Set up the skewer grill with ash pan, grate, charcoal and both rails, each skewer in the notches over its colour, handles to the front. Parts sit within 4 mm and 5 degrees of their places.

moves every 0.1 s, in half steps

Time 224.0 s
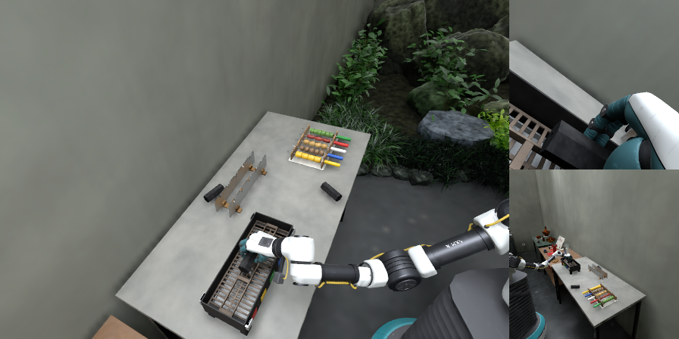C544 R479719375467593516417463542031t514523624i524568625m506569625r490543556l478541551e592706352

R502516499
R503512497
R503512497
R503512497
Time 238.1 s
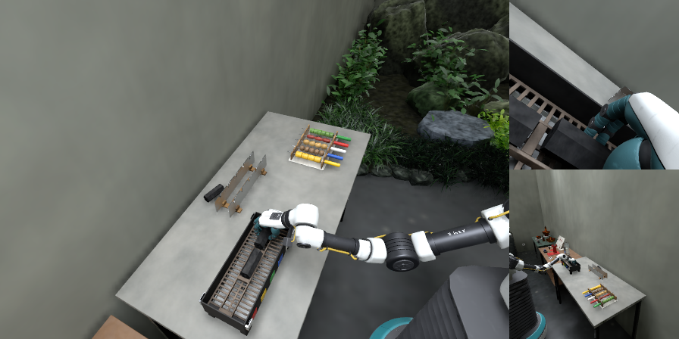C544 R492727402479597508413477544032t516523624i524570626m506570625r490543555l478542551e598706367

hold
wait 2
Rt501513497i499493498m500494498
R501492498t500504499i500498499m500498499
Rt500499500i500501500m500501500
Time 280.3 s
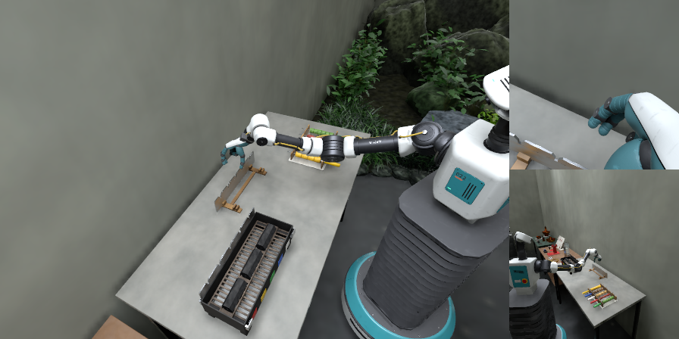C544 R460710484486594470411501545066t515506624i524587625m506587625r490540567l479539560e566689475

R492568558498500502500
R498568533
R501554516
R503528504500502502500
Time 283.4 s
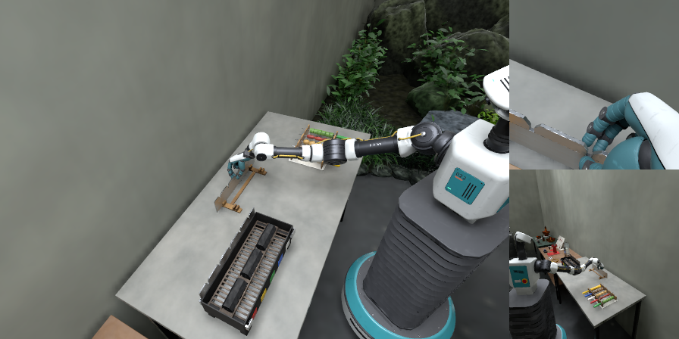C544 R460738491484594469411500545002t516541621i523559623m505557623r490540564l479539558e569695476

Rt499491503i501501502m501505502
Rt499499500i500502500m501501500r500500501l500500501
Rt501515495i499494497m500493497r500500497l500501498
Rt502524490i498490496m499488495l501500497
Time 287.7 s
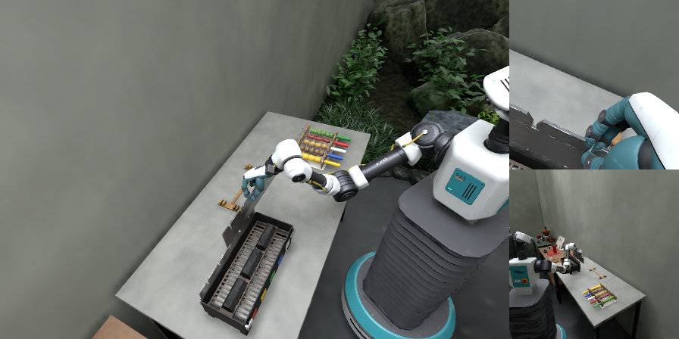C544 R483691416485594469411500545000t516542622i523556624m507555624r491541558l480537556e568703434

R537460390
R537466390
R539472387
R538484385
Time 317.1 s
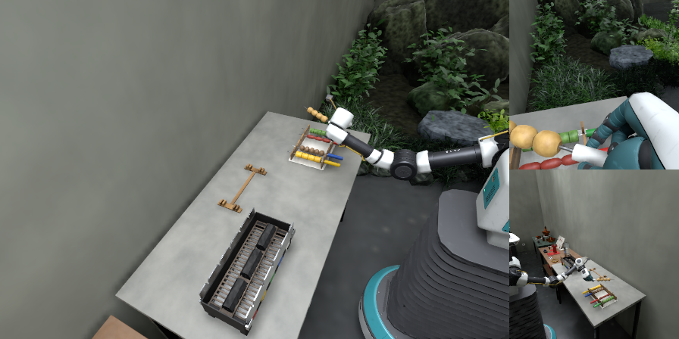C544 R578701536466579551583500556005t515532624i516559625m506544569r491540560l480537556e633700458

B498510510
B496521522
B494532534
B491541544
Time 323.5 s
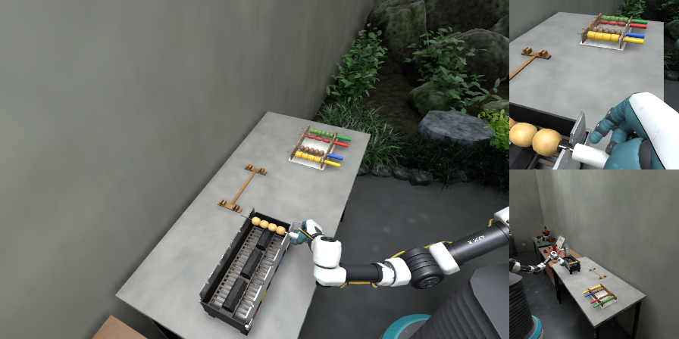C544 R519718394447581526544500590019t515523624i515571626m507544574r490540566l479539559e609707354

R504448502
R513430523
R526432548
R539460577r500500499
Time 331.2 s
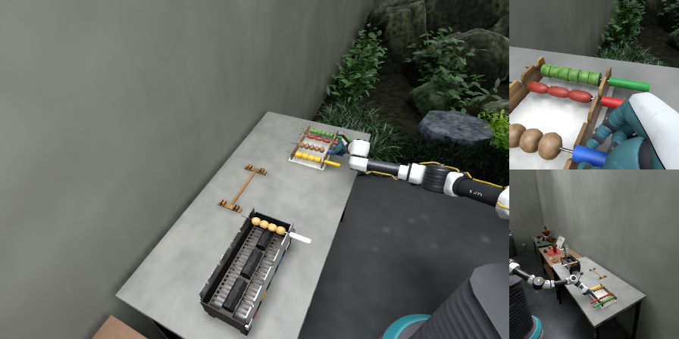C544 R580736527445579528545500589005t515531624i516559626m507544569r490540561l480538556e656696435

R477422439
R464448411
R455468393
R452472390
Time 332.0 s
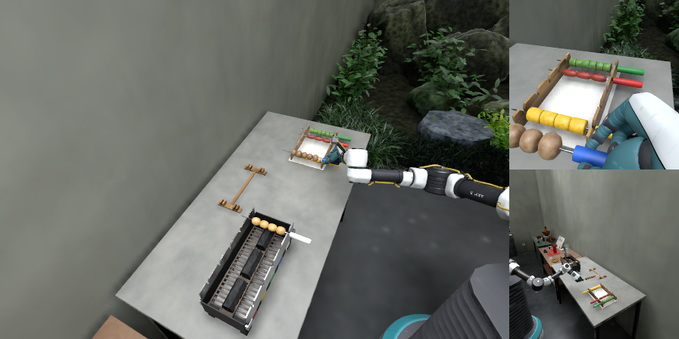C544 R564720491445579528545500589005t515531624i516559626m507544569r490540561l480538556e655701432

R451472391
R451474391
R450474394
R450474394
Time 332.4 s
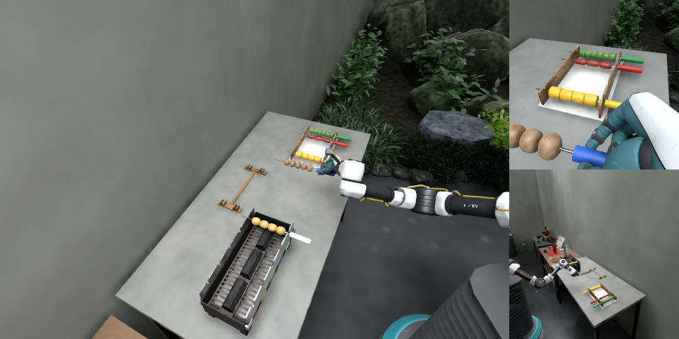C544 R554715470446579528545500589005t515531624i516559626m507544569r490540561l480538556e640712417

R453474394
R453474391
R452474392
R453474394500498500500
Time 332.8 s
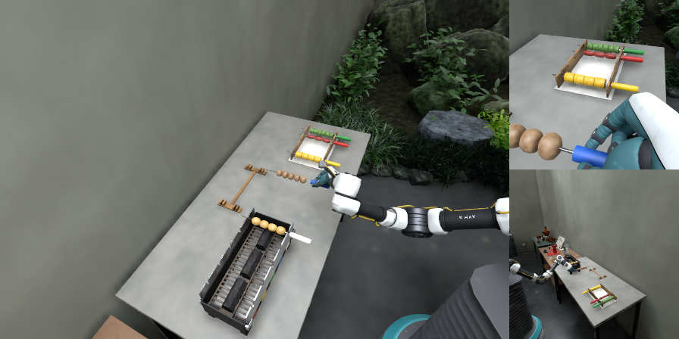C544 R544711449446579528545500589005t515531624i516559626m507544569r490540561l480538556e626716398

R453474394
R453474394
R452472392
R452472392
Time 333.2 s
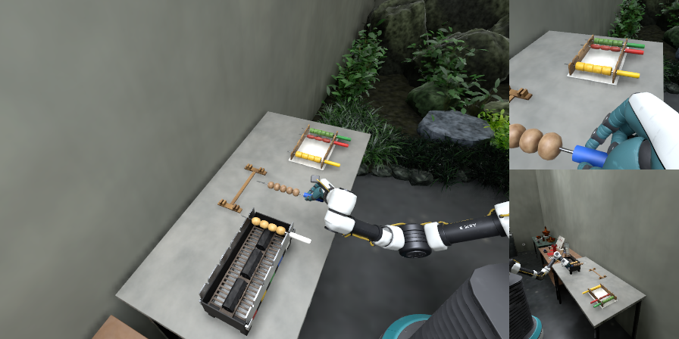C544 R535707428446580527545500589005t515531624i516559626m507544569r490540561l480538556e615713378

R453472394
R453474394
R453474394
R453474391
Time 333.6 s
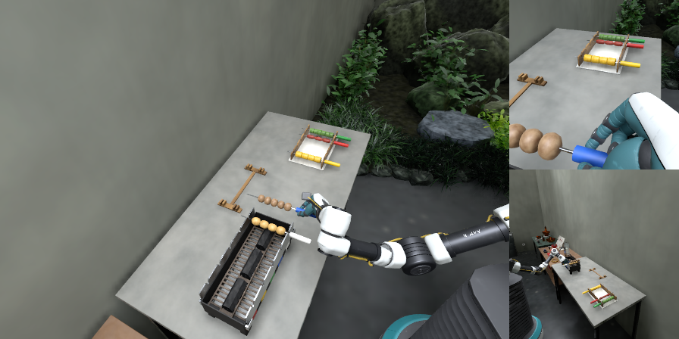C544 R525702407446580528545499589005t515531624i516559626m507544569r490540561l480538556e607706362

R453476391
R455482393
R457502401
R464524414
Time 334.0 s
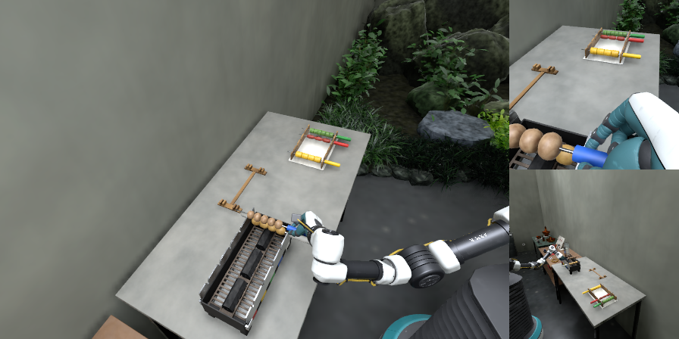C544 R515700386446579528545499589005t515531624i516559626m507544569r490540561l480538556e603695349

R476542442
R489544470
R497530490
R503512497
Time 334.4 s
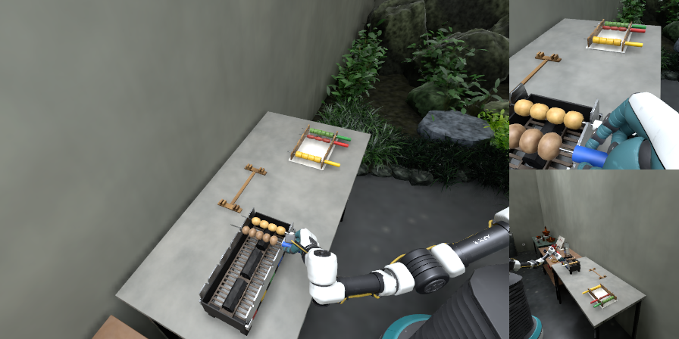C544 R511708378446580528545499589005t515531624i516559626m507544569r490540561l480538556e603693345

hold
hold
hold
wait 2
R501494502
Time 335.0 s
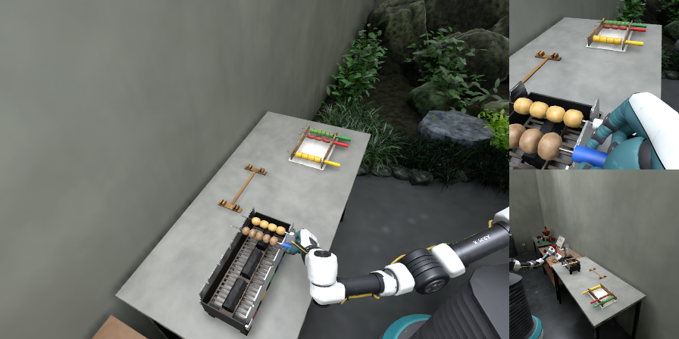C544 R512708378446579527545500589005t515531624i516559626m507544569r490540561l480538556e603694345

hold
hold
hold
R502506499
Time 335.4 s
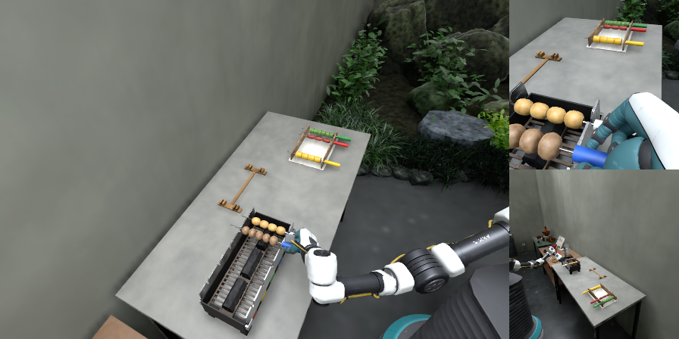C544 R511708379446579527545500589005t515531624i516559626m507544569r490540561l480538556e603693345

R503516500500502500500
R503524500
R504524499
R503524497
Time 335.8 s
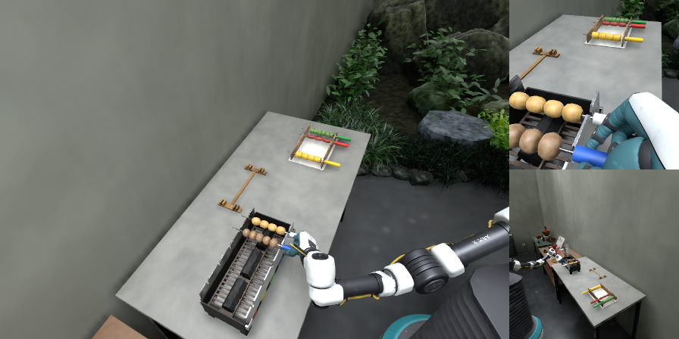C544 R511714379446580528545500589005t515531624i516559626m507544569r490540561l480538556e603694345

R503524497
R503522497
R503518497
R502508499
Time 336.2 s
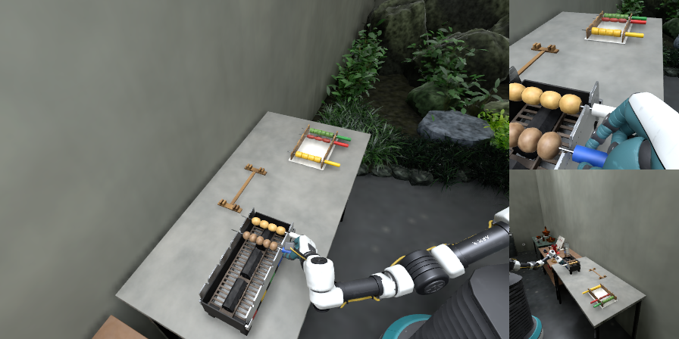C544 R511718379446579528546500589005t515531624i516559626m507544569r490540561l480538556e604696346

hold
hold
Rt500507498i501492498l500499501
Rt500502499i500497499
Rt500499500i500501500l500501500
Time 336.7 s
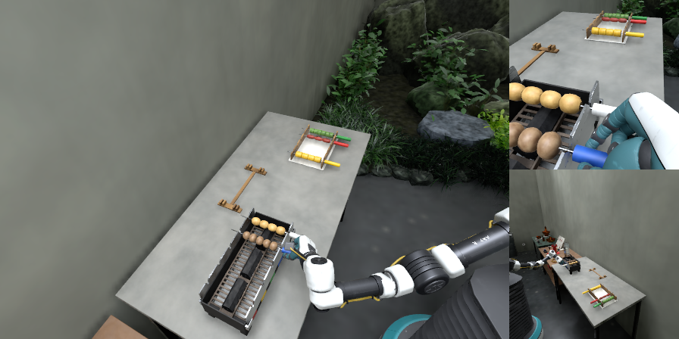C544 R511718379446579528545500589006t515531624i516559626m507544569r490540561l479537557e604696346

Rt500497500i500503500l500501499
Rt500495500i500505500
Rt500491500i499511499m500500502r500500502l500500501
Rt500495501i499509500m500499503
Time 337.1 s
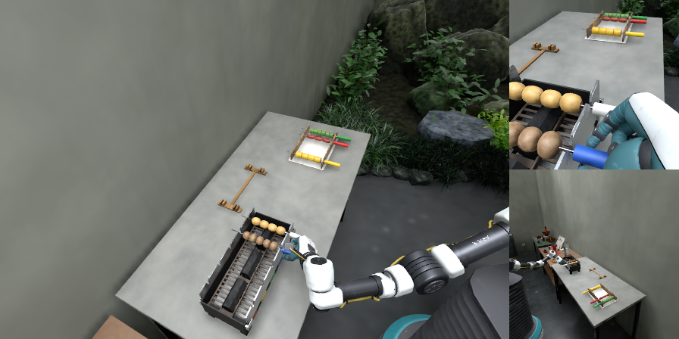C544 R511719379446580528545500589015t515525624i516565625m507544569r490540561l479538556e604696346

Rt500498500i499505500m500499504l501500502
Rm500500502r500500502
Rm500500502r500500502l500501501
R503496497r500500502l500501501
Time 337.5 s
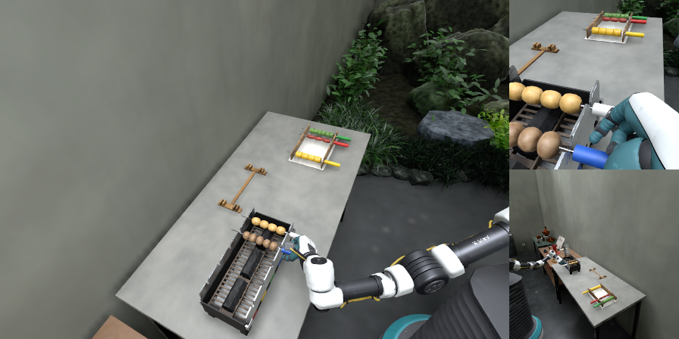C544 R511718379446580528545500589019t515523624i515571625m507543573r490540563l479538558e604696346

Rr500500503
R503492497r500500503l500501501
R502472499r500500503
R503450503
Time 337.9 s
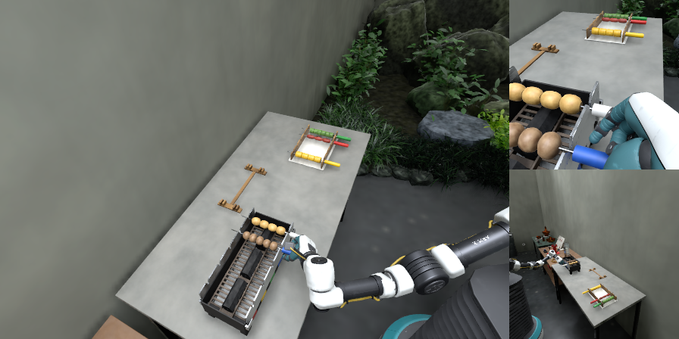C544 R511717379446580528545500589018t515523624i515571625m507543573r490540567l479539559e604696346

R509430524500498500500m499501501r500501500
R516430549500496500500r500500499
R520452579500494500500
R523480599500492500500
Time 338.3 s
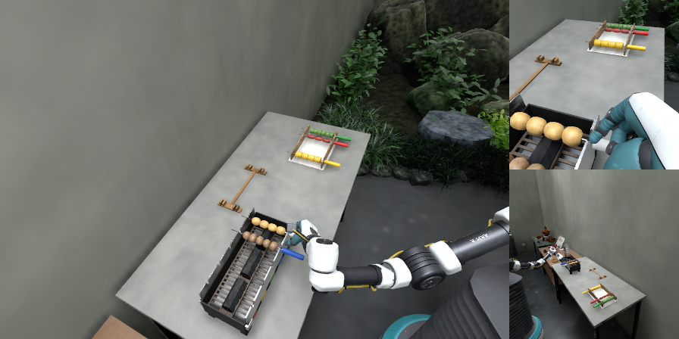C544 R513705387445580526543500590019t515523624i515571625m506544574r490540566l478539559e603696350

R527498610500492500500
R528502611501490502500
R528504611501490502500
R527504610501490502500
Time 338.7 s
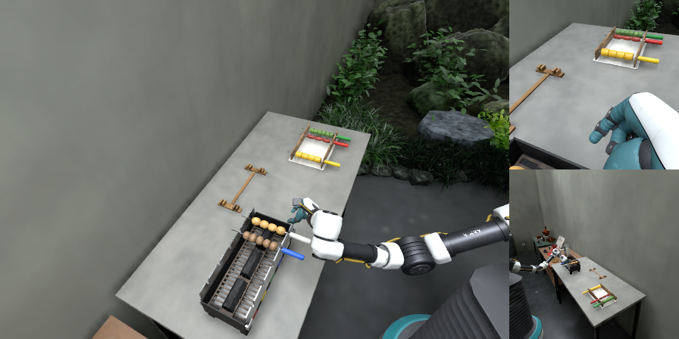C544 R518706410443579522537500593019t515523624i515571625m506544574r490540566l478539559e607705365

R528504611500490500500
R528504611500488500500
R529504613500488500500
R528504611501488502500
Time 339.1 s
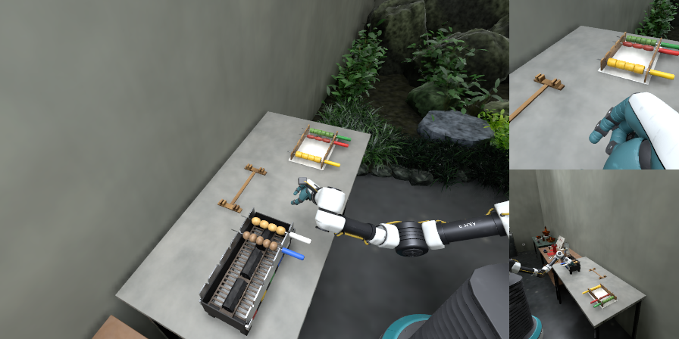C544 R523708432442579517530501596019t515523624i515571625m506544574r490540566l478539559e612709382

R528504611501490502500
R527504610500490500500
R527508610500490500500
R528514608501490502500
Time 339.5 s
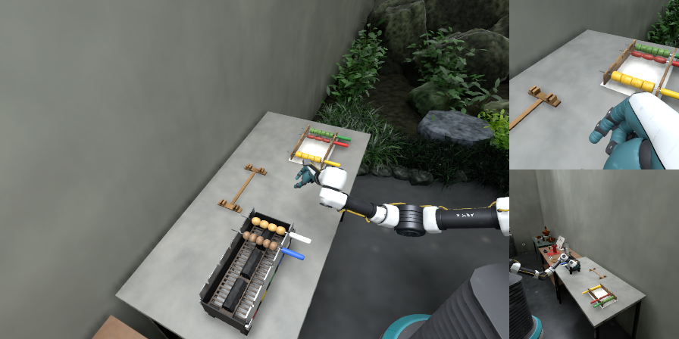C544 R528710454440579513522501597019t515523624i515571625m506544574r490540566l478539559e619708400

R528528606501490502500
R526540600500490500500
R522558585500492500500
R517572566501492502500
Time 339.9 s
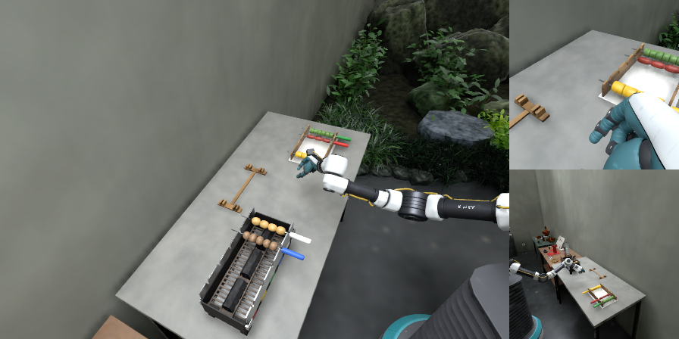C544 R532718474440579509516501599019t515523624i515571625m506544574r490540566l478539559e627706412

R513578541
R509566521500496500500
R505540503
R502512499
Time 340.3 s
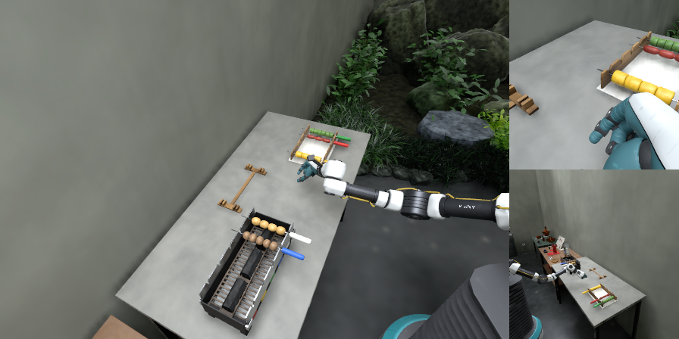C544 R534732480439579507512501599019t515523624i515571625m506544574r490540566l478539559e631708413

hold
R503496497
hold
hold
B500498497
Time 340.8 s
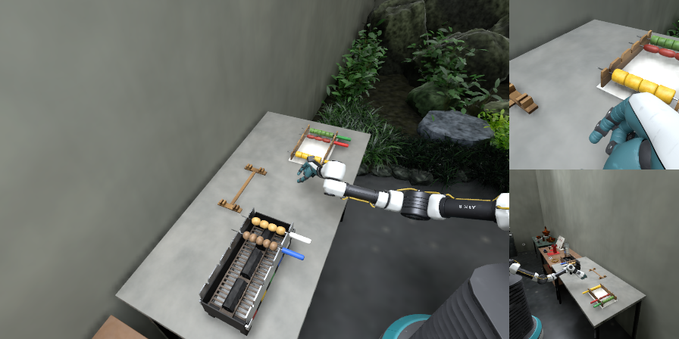C544 R534732480439579507512501599019t515523624i515571625m506544574r490540566l478539559e630708413

B500490488
B500479476
B500468464
B500461454
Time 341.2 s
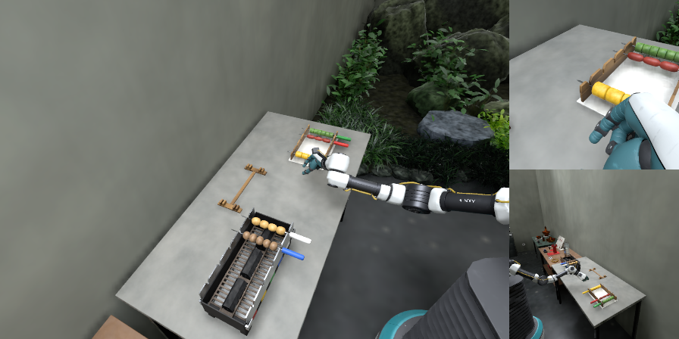C544 R543732496440579511519500598019t515523624i515571625m506544574r490540566l478539559e636708424

B500455447
B500452443
B500451442
B499455446
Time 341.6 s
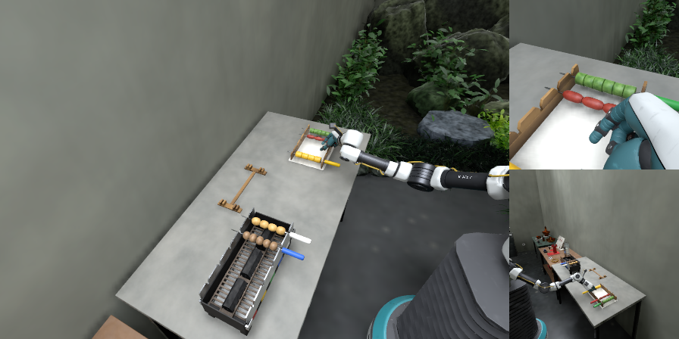C544 R574733538442579520534501594019t515523624i515571625m506544574r490540566l478539559e653708451

B499460452
B500468462
B500477473
B500488485
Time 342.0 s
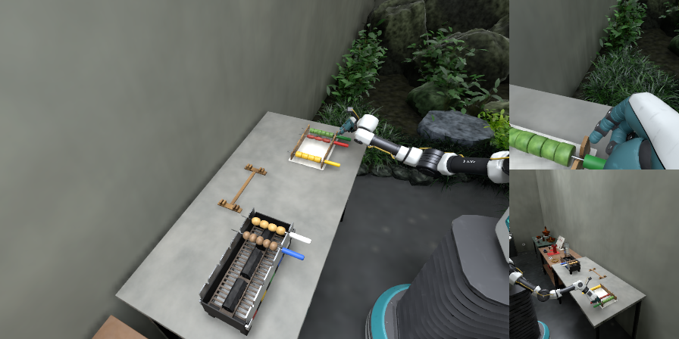C544 R600733564445579527545501589019t515523624i515571625m506544574r490540566l478539559e668708468

hold
hold
hold
hold
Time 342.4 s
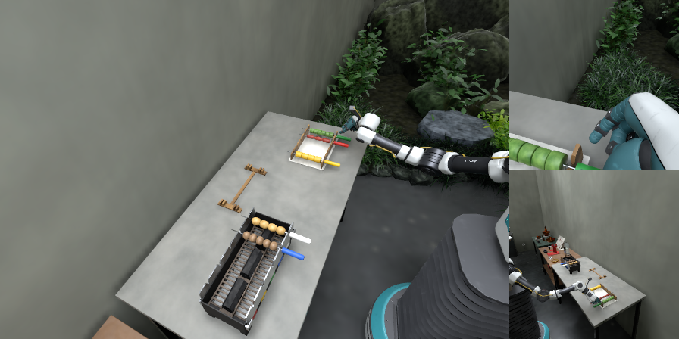C544 R601732564445579528546501589019t515523624i515571625m506544574r490540566l478539559e669708468

hold
hold
hold
hold
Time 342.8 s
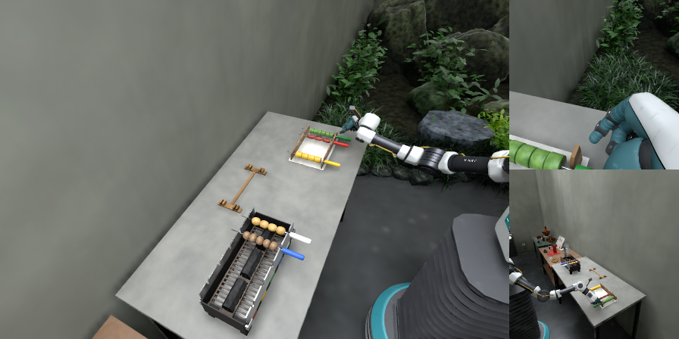C544 R601732565445579527546501589019t515523624i515571625m506544574r490540566l478539559e669708469

hold
hold
R501498498
R498512496
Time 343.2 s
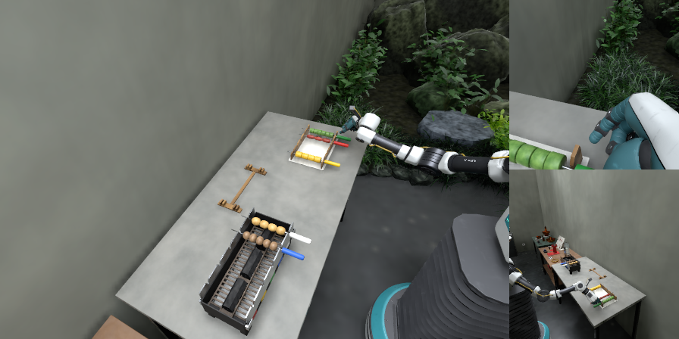C544 R601732565445579528546501589019t515523624i515571625m506544574r490540566l478539559e669708469

R492528493502498501500
R492540493
R498544496
R501536498
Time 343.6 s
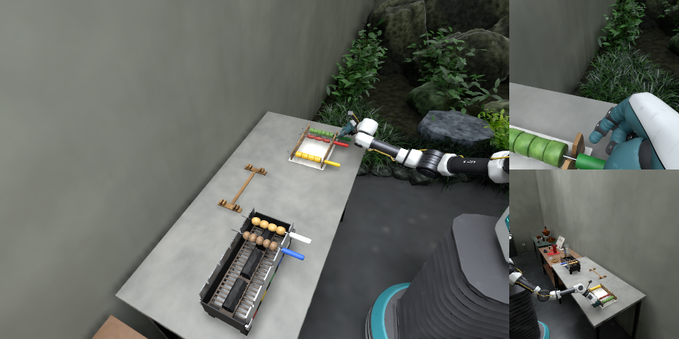C544 R600740565445579527545500589019t515523624i515571625m506544574r490540566l478539559e668710467

R502526497
R502512497
hold
hold
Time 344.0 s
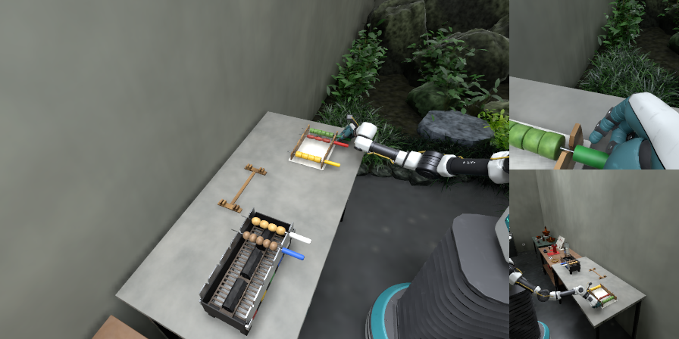C544 R600744565445579528545500589019t515523624i515571625m506544574r490540566l478539559e667710466

hold
R502498497501502498500t500504501i500495500
R500500496
Rt500504500i500494500
Rt500506500i500494500
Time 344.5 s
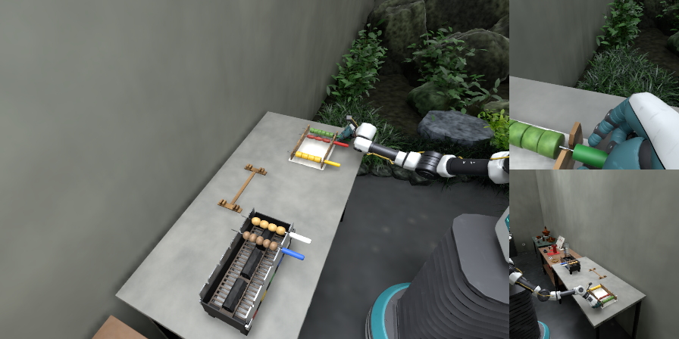C544 R600745564446579528546500589013t515527625i515566626m506544574r490540566l478539559e666710465

Ri500494500
Rt500505500i500494500
Rt500505500i501494500
Rt500504499i501495499
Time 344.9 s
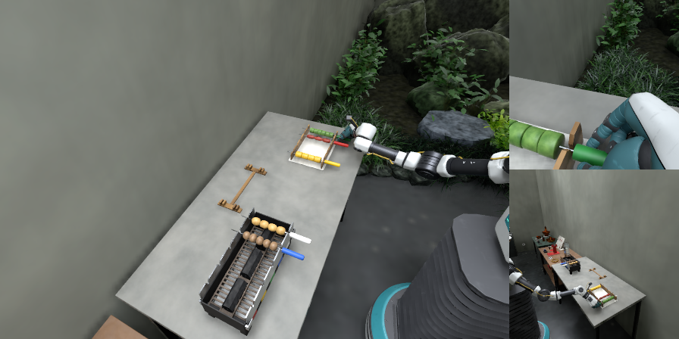C544 R600745565446579528546500589006t515531625i515561626m506544574r490540566l478539559e666710465

Rt501510497i502490496m500500498r500500498l500500499
Rt501513496i502487495m500500497r500500497l501500497
Rr500500497
Rt501514496i502487496m500500497r500500497l501501497
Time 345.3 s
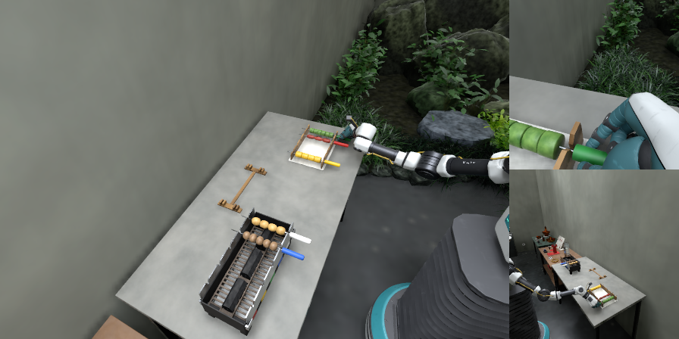C544 R600745565446579528546500589005t515532625i516559625m506544572r490540563l479539557e666710465

Rm500500497r500500497
Rt501509497i501492497m500500497r500500497l500500498
Rl501498500
hold
Ri501491498
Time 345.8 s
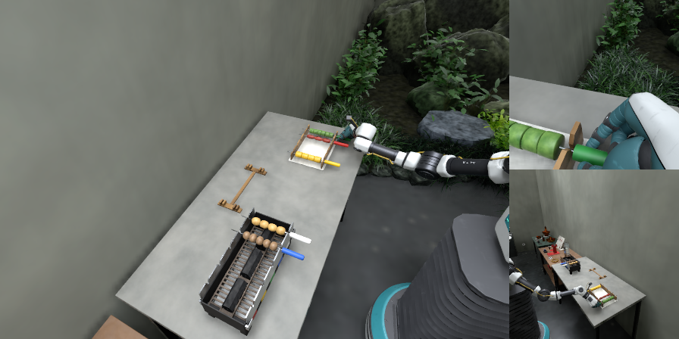C544 R600745565446579528546500589005t515532624i516560625m506544569r490540560l479539555e666710465

Rl501499501
hold
Rl501499501
hold
hold
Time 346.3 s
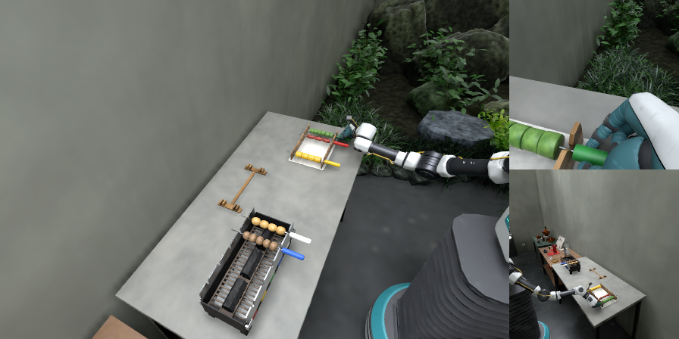C544 R600745565446579528546500589005t515532624i516560626m506544568r490540560l480537556e666710465

hold
hold
R502470497
R502440497
R499410490502506501500
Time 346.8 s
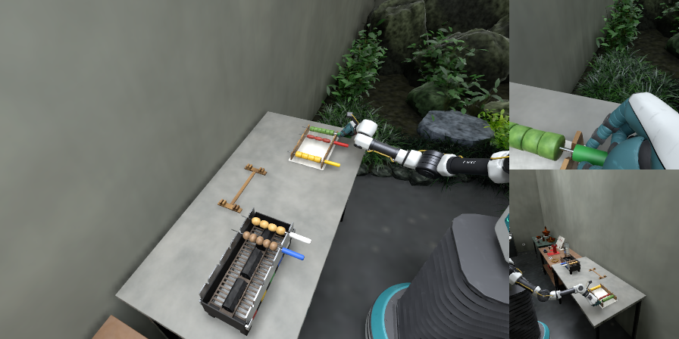C544 R600738564446579528546500589005t515532624i515560626m506544568r490540560l480537556e667710466

R493400477500514500500
R479402457500526500500
R467418438500536500500
R462434428499542502500
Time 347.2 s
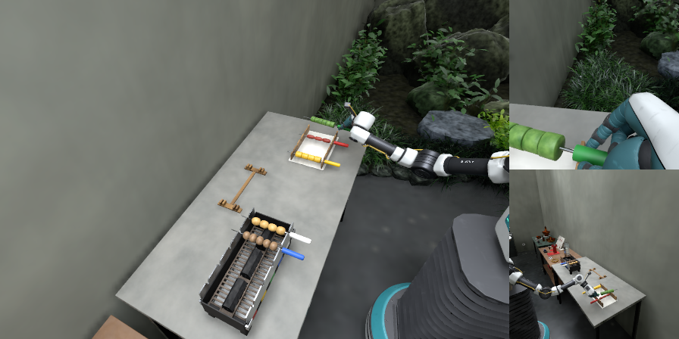C544 R596721556452579538562500578005t515532624i515560626m506544568r490540560l480537556e661708465

R462442428499542502500
R464446432500542500500
R466446433500542500500
R462442431500542500500
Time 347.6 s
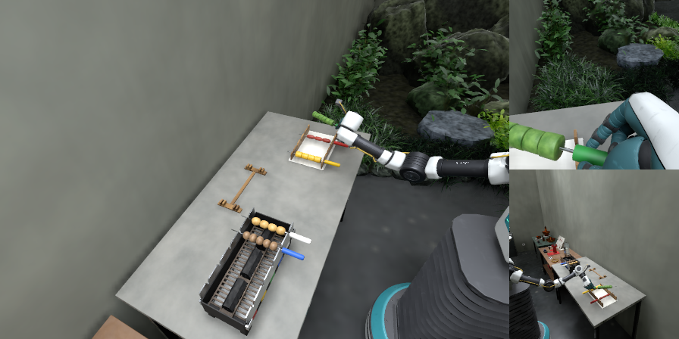C544 R589711544465579550582500558005t515532624i515560626m506544568r490540560l480537556e645702456

R462440428500540500500
R462442431500534500500
R471450440500524500500
R484468465500514500500
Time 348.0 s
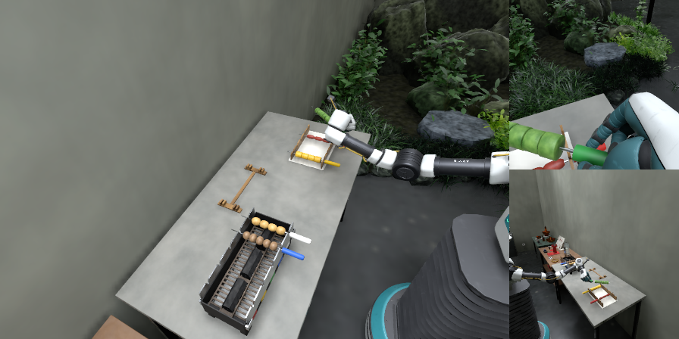C544 R582701532476579556592500539005t515532624i515560626m506544568r490540560l480537556e631691449

R495486485
hold
hold
hold
hold
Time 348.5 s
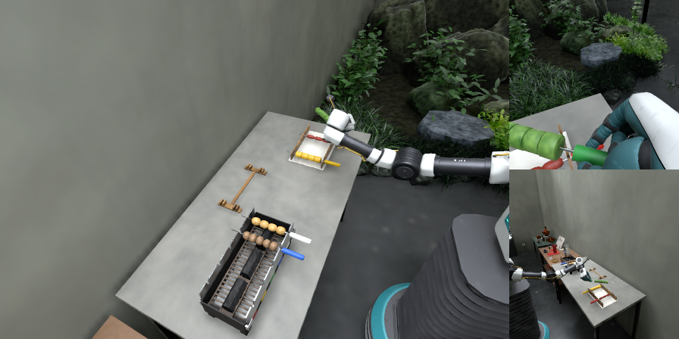C544 R582701531477580556593500538005t515532624i515560626m506544568r490540560l480537556e629689448

hold
R503496495
hold
hold
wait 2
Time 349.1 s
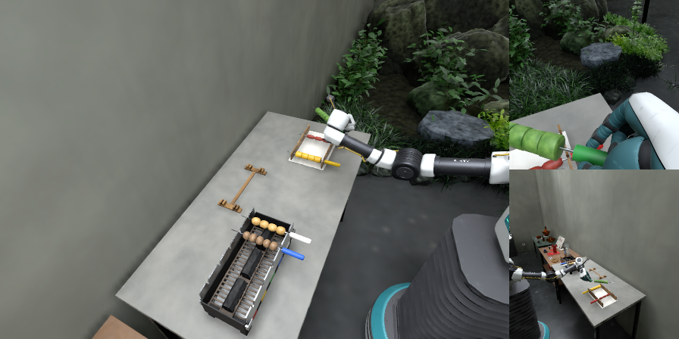C544 R582701531477580556592500538005t515532624i515560626m506544568r490540560l480537556e630689448

B500504506
B499510517
B499518531
B498525542
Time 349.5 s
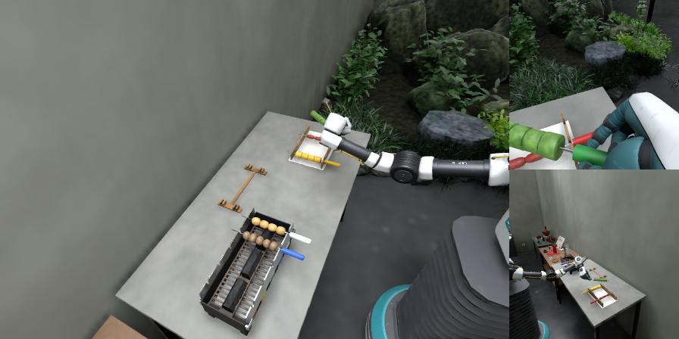C544 R574701523474580555591501542005t515532624i515560626m506544568r490540560l480537556e625689441

B497532553
B496537562
B496541570
B496543574
